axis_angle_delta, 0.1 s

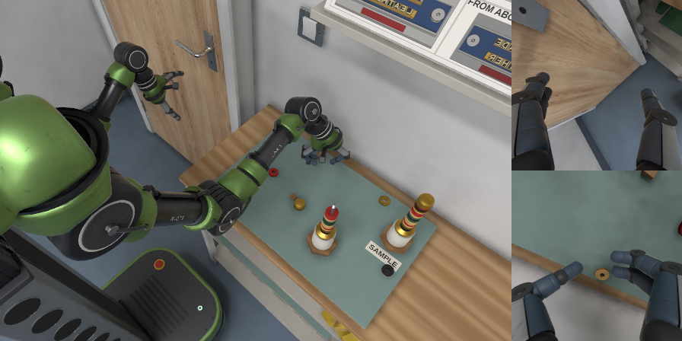R 673 -261 869, 4 -5 -100, -54 84 -6, 36, tips 0 -27 129, 12 26 131, -12 26 131. L 530 258 918, 64 10 -76, -61 -53 -59, 126, tips 0 75 145, 12 -74 147, -12 -74 147. Base. Camera 80 -552 1775, 39 39 -83, 68 -73 -2

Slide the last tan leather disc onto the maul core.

right position: 2.8 2.3 1.2; rotation: 0.11 0.07 0.99 4.0; gripper: 3.6; thumb: 0.0 0.0 0.0; index: 0.0 0.0 0.0; middle: 0.0 0.0 0.0
left position: 0.0 0.0 0.0
base: 0.0 0.0 0.0
